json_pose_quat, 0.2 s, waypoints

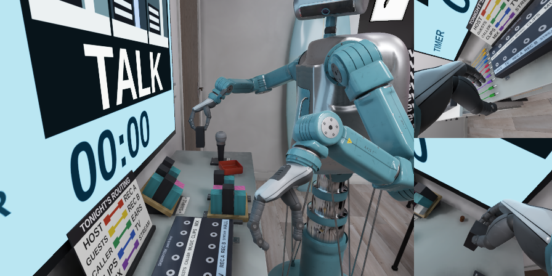R 527 -166 204, 0 35 -94, 100 1 0, 30, tips 15 24 124, 21 69 125, 4 69 125. L 266 541 165, -14 32 -94, -92 -40 0, 58, tips 15 -10 124, 21 -83 125, 4 -84 125. Base. Camera 344 987 482, 13 -95 -27, -99 -13 -1
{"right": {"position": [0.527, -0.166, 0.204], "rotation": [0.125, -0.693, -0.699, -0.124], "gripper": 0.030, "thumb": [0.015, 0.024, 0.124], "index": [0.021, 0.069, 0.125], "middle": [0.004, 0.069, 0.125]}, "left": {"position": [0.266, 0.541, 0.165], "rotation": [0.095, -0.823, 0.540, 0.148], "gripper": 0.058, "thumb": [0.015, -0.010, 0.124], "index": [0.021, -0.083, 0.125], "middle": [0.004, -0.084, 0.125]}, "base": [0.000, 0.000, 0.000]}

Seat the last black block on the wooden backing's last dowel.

{"right": {"position": [0.510, -0.113, 0.210], "rotation": [0.126, -0.692, -0.700, -0.124], "gripper": 0.016, "thumb": [0.018, 0.052, 0.115], "index": [0.020, 0.050, 0.119], "middle": [0.004, 0.058, 0.122]}, "left": {"index": [0.021, -0.084, 0.126]}}
